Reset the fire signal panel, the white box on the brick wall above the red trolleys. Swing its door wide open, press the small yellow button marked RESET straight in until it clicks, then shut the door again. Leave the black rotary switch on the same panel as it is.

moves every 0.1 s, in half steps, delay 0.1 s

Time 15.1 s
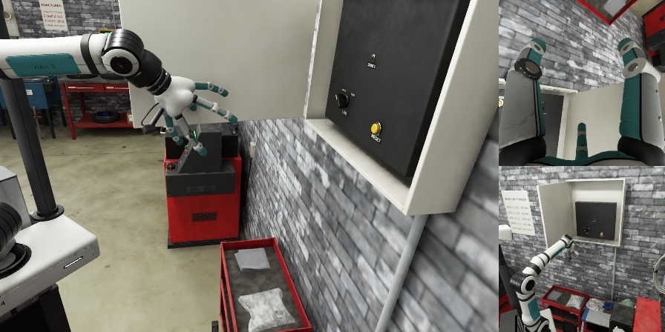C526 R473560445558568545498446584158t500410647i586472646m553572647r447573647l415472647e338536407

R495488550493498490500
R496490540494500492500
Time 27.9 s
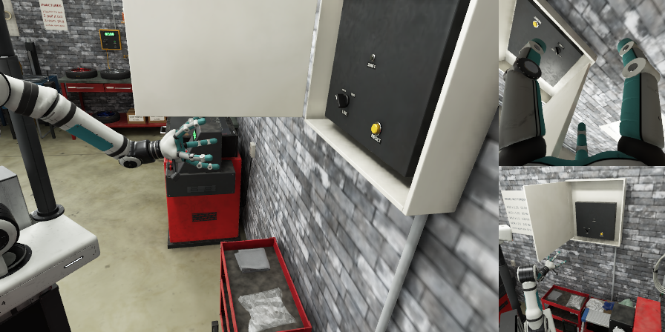C526 R470587480597476504491477597158t500410646i585472647m553573647r447572647l415472646e355538420

R470466502517496491500
R480474499510498493500
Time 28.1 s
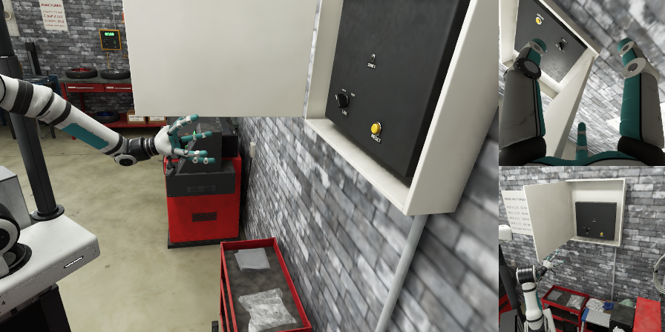C526 R466583481596472503488471595158t500410646i585472647m553573647r447572647l415472646e353537419

R490488497
hold
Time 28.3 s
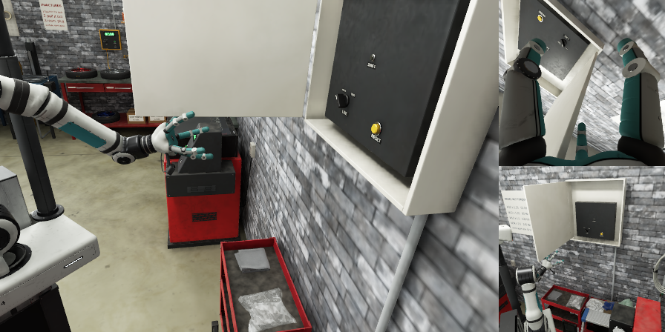C526 R465580481595470503487468594158t500410646i585472647m553573647r447572647l415472646e351537418

hold
hold
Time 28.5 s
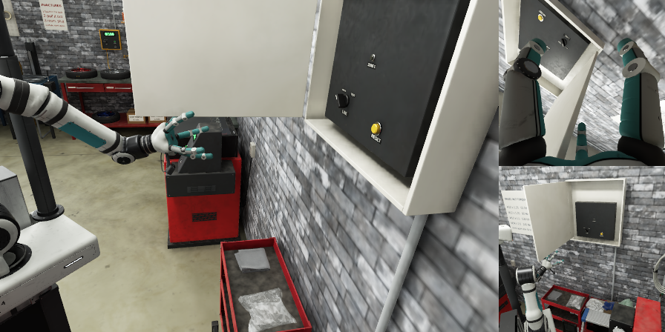C526 R465580481595470503487468594158t500410646i585472647m553573647r447572647l415472646e351537418

hold
hold
R500498496
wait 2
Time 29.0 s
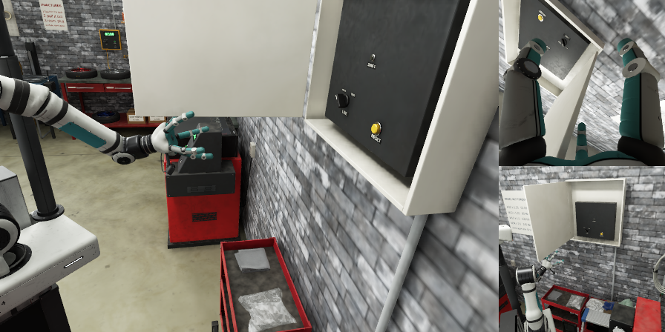C526 R465580481595470503487469594158t500410646i585472647m553573647r447572647l415472646e351537418

hold
R499498480506502500500
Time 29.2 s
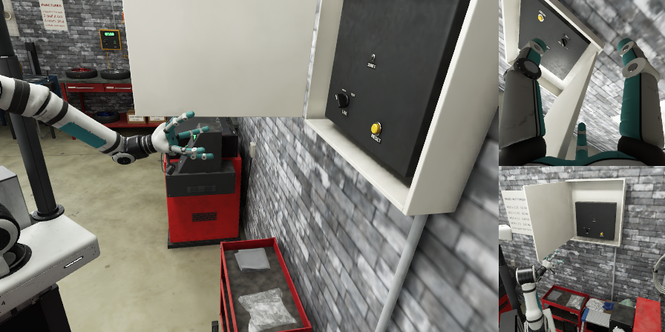C526 R465580481595470503487469594158t500410646i585472647m553573647r447572647l415472646e351537418

R502498460510502501500
R505500446512502501500
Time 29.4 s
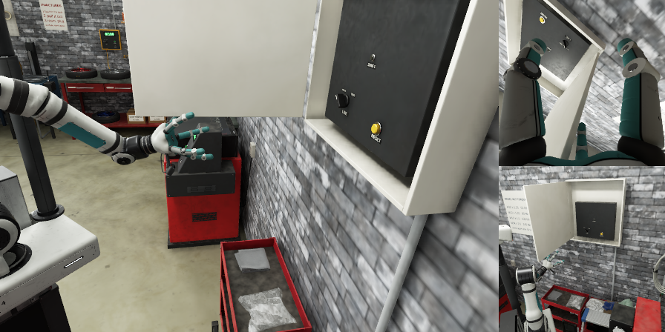C526 R465580478595470501488466593158t500410646i585472647m553573647r447572647l415472646e351537418

R509502440514504501500
R514504435516504503500
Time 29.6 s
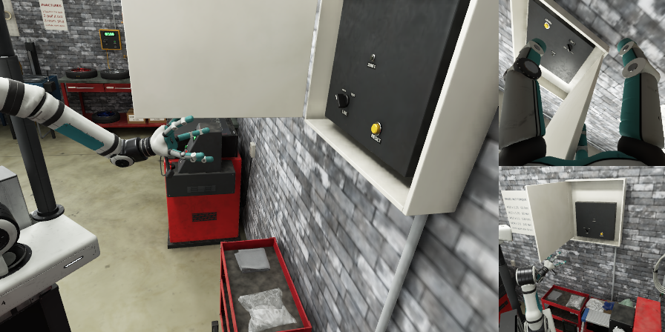C526 R466581473595470499489462592158t500410646i585472647m553573647r447573647l415472646e350537416

R518506433518506503500
R520506429518506503500r500499500
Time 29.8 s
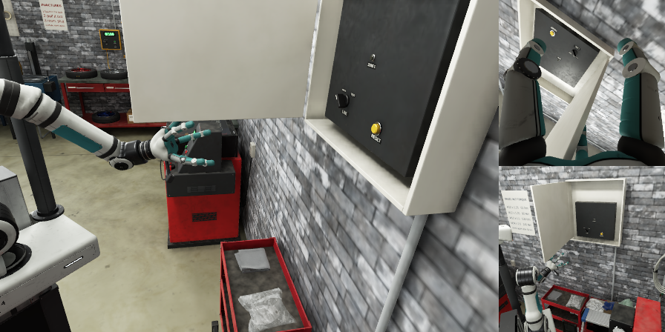C526 R468581466596471496490457590158t500410646i585472647m553573647r447574647l415472646e349537414

R524506429518506503500
R528506431518508503500
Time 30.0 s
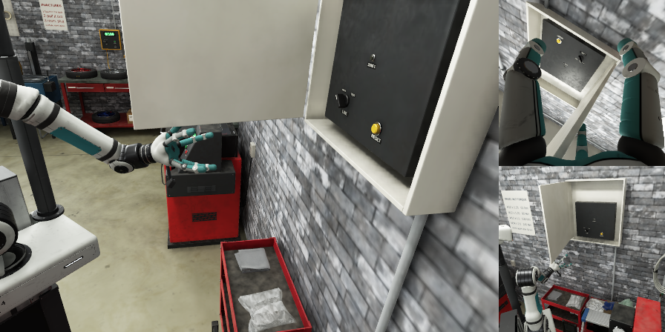C526 R470582458596472493493451587158t500410646i585472647m553573647r447573647l415472646e348536413

R532506434518508503500
R536506436518506503500
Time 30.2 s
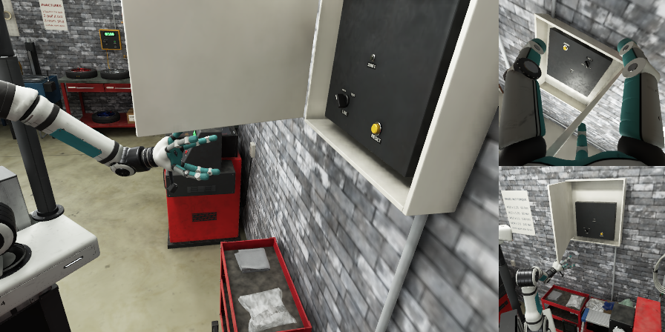C526 R474583451596474488496445583158t500410646i585472647m553573647r447573647l415472646e348536412

R538506438516506505500
R541504440516508505500
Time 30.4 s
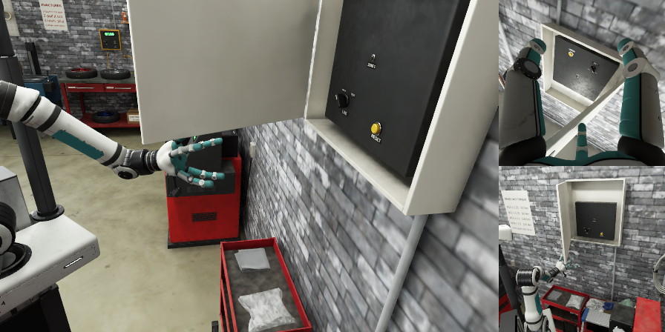C526 R478584444596476485498440580158t500410646i585472647m553573647r447573646l415472646e349536412

R545500443514508505500
R549500445514506507500
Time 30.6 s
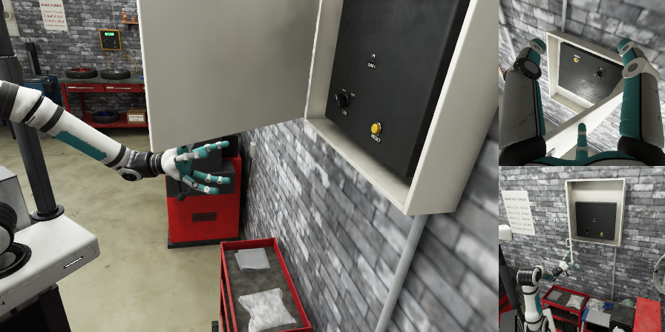C526 R483584438596479481501436577158t500410646i585472647m553573647r447573646l415472646e350536412

R553500447514504507500
R555500449512504507500
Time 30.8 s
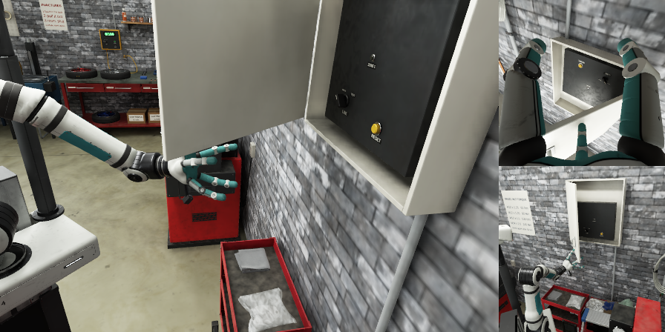C526 R488585433596482478504432573158t500410646i585472647m553573647r447573646l415472646e352537412

R557498451510504507500
R559498455510504507500
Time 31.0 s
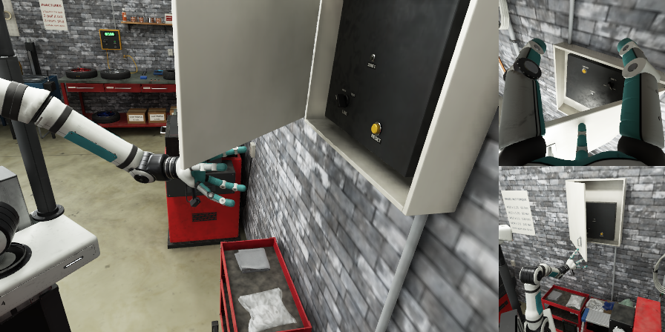C526 R495585427596485476506429570158t500410646i585472647m553573647r447573646l415472646e355537412

R562498460508504506500
R564498462508502508500
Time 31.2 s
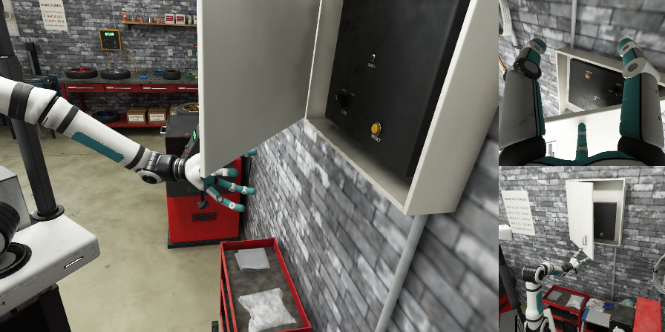C526 R502585423596488474509427568158t500410646i585472647m553573647r447573646l415472646e358538413

R566498464506500508500
R568498468506500508500
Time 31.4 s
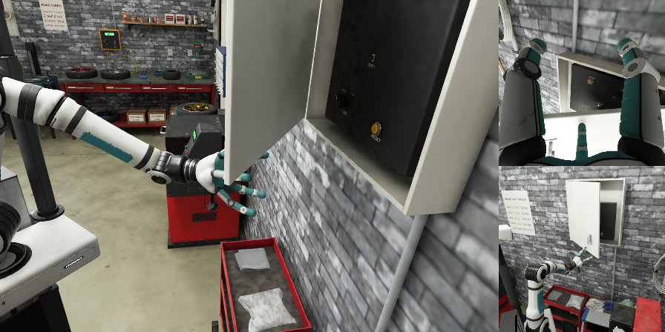C526 R509585419596492474512426566158t500410646i585472647m553573647r447573646l415472646e362539413

R570498474504500508500
R571498476504498508500
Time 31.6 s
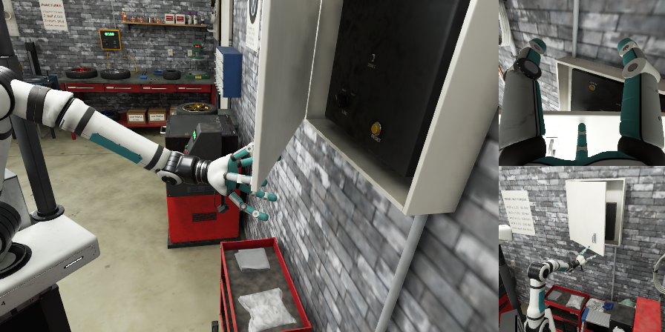C526 R517585416596495473514425565158t500410646i585472647m553573647r447573646l415472646e367540413

R571498478502496506500
R567498482502496506500
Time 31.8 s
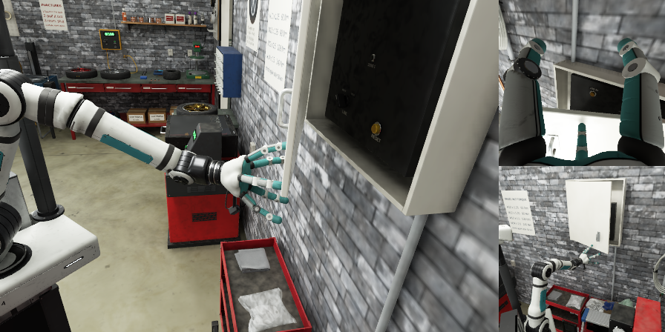C526 R525585413597498474516425564158t500410646i585472647m553573647r447573646l415472646e373542413

R563496486502496506500
R559496489500496506500
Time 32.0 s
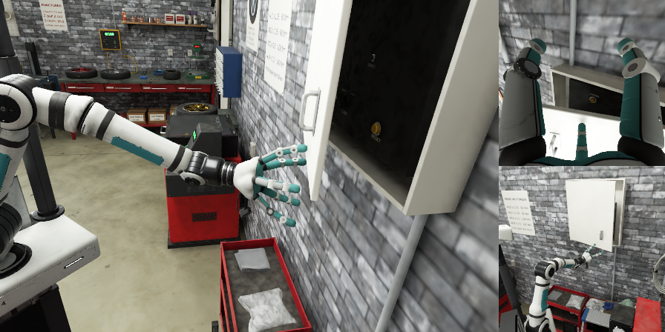C526 R533585412597500475516425564158t500410646i585472647m553573647r447573646l415472646e378544413

R552496493500496506500
R546496495500494504500
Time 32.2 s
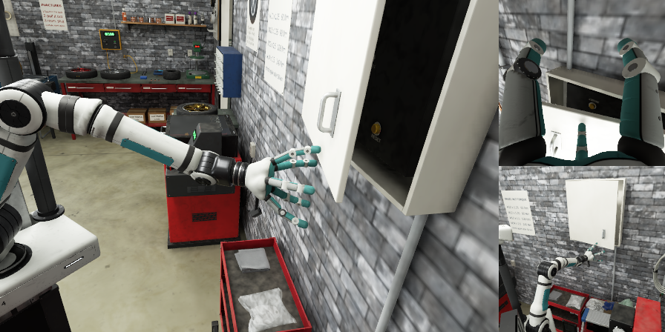C526 R540586411597502477517426564158t500410646i585472647m553573647r447573646l415472646e383546413

R542496496498494502500
R536496496498496502500
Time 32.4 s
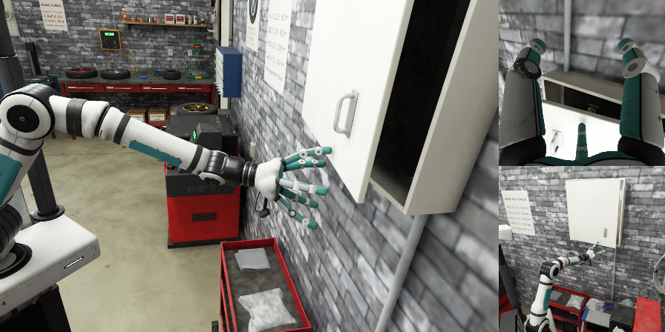C526 R545585410598504479517426565158t500410646i585472647m553573647r447573646l415472646e387548412

R532496496498496502500
R526496497500496502500
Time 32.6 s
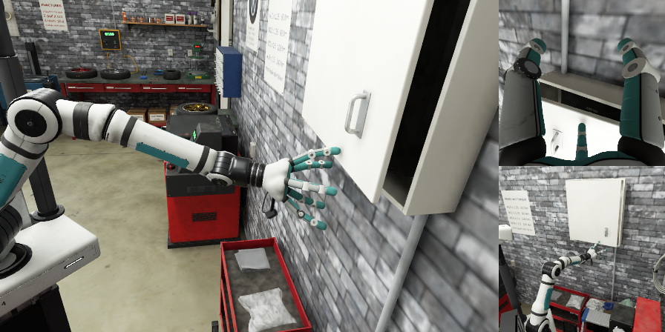C526 R549585410598505480517426566158t500410646i585472647m553573647r447573646l415472646e390551412

R520498499500496502500
R514496501
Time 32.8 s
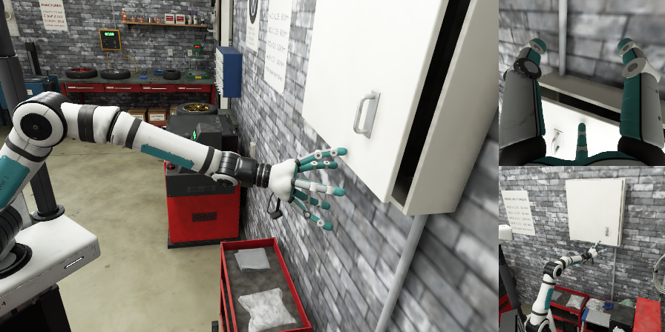C526 R553585410598505481517427566158t500410646i585472647m553573647r447573646l415472646e393552412

R508498498498498500500
R502496500
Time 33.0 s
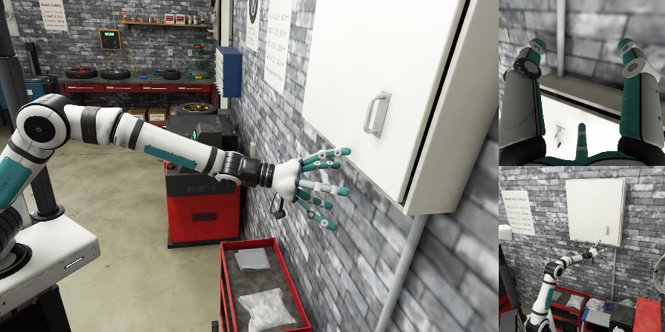C526 R554585410598506482516427566158t500410646i585472647m553573647r447573646l415472646e394553412

R498496500
hold
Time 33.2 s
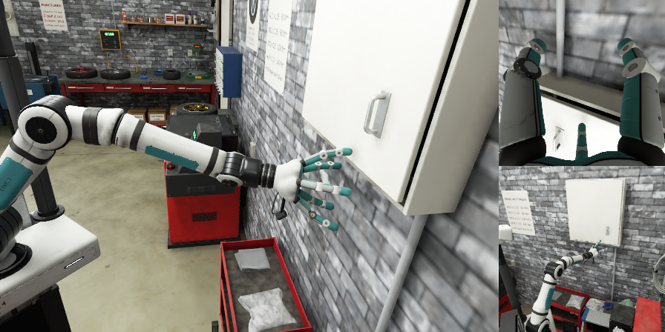C526 R555585410598506482516427567158t500410646i585472647m553573647r447573646l415472646e395554412

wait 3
R494496500
hold
R494496500
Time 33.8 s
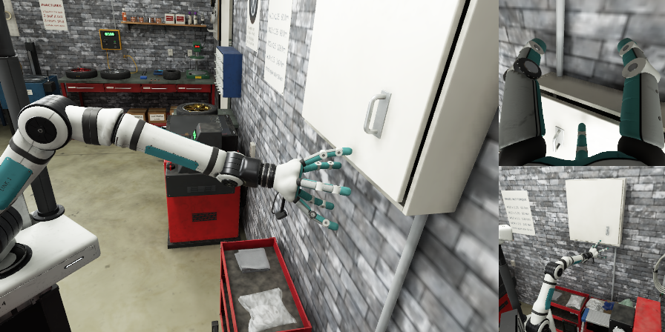C526 R555585410598505482516427567158t500410646i585472647m553573647r447573646l415472646e395554412

R494496500
hold
R492496500
R476498499
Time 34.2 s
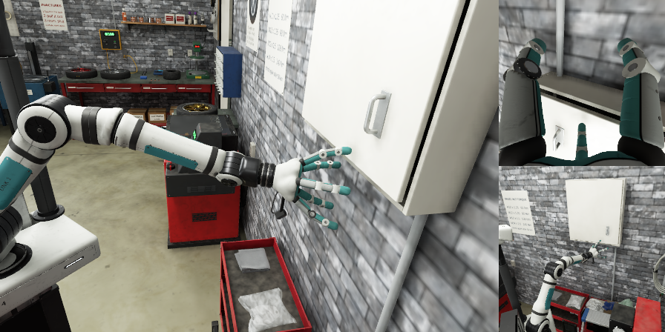C526 R554585410598505482516427567158t500410646i585472647m553573647r447573646l415472646e395554412

R456496499
R430494500
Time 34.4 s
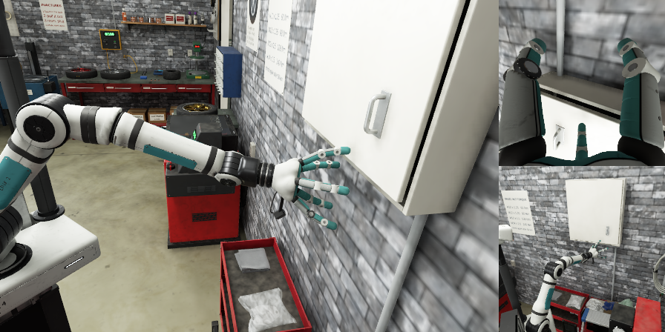C526 R553585410598505482516427567158t500410646i585472647m553573647r447573646l415472646e393553412

R412494499
R404494498
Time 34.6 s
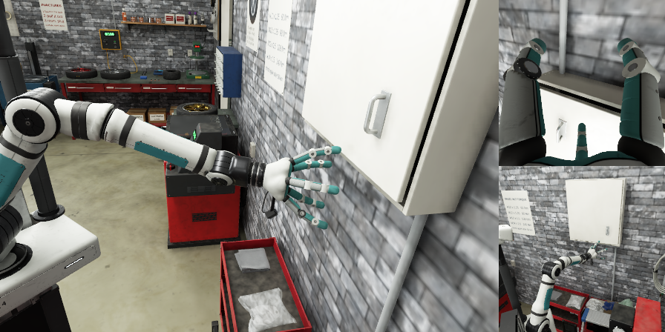C526 R546585410598505483516427567158t500410646i585472647m553573647r447573646l415472646e388549412

R406496497
R424498498
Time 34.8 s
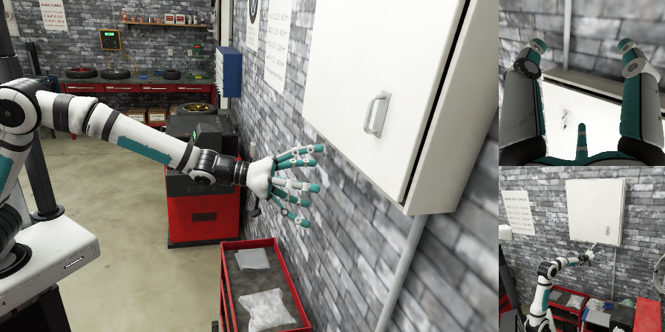C526 R536584410598505483516427567158t500410646i585472647m553573647r447573646l415472646e379545411

R446498497
R470498498
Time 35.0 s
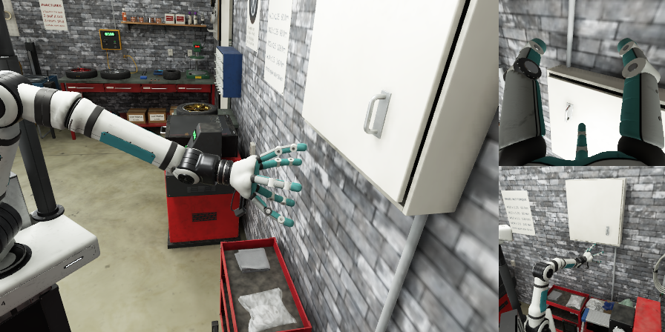C526 R528584410598505483515427567158t500410646i585472647m553573647r447573646l415472646e372542411

hold
hold
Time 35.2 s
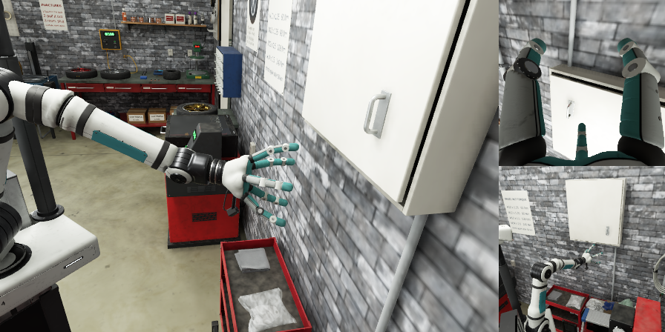C526 R524584410598505483516427567158t500410646i585472647m553573647r447573646l415472646e370541410

hold
hold
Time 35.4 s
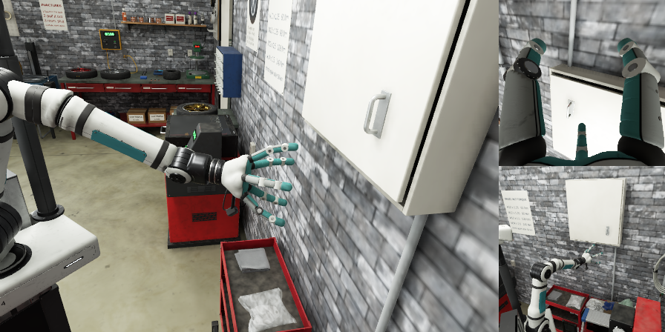C526 R524584410598505483516427567158t500410646i585472647m553573647r447573646l415472646e369540410

hold
hold
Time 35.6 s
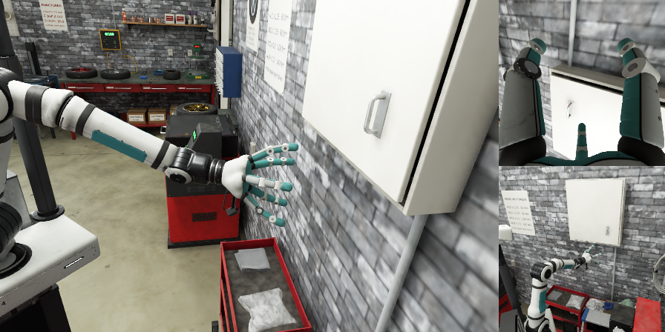C526 R524584410598505483516427567158t500410646i585472647m553573647r447573646l415472646e369540410

hold
hold
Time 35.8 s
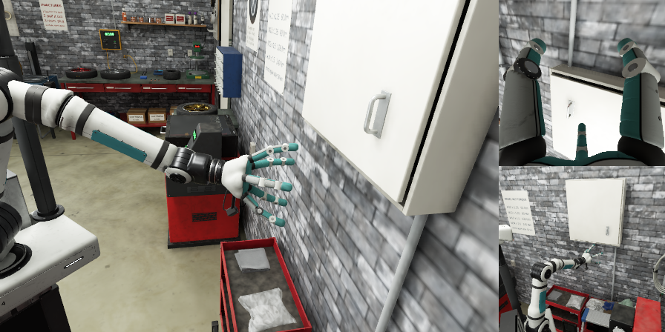C526 R524584410598505483516427567158t500410646i585472647m553573647r447573646l415472646e369540410

hold
hold
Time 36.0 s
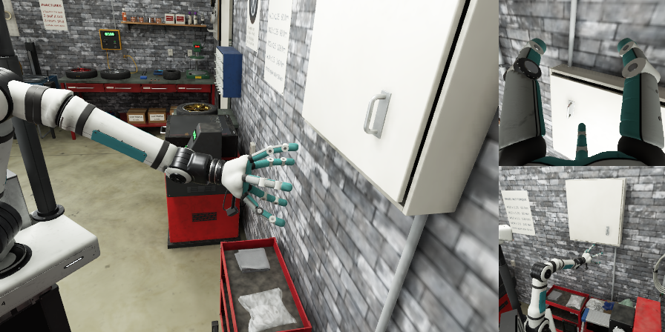C526 R524584410598505483516427567158t500410646i585472647m553573647r447573646l415472646e369540410

hold
hold
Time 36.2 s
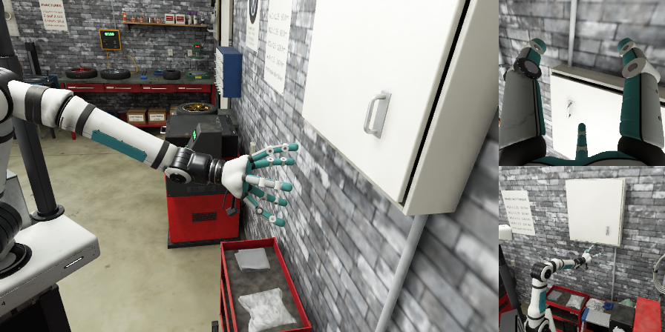C526 R524584410598505483516427567158t500410646i585472647m553573647r447573646l415472646e369540410

done
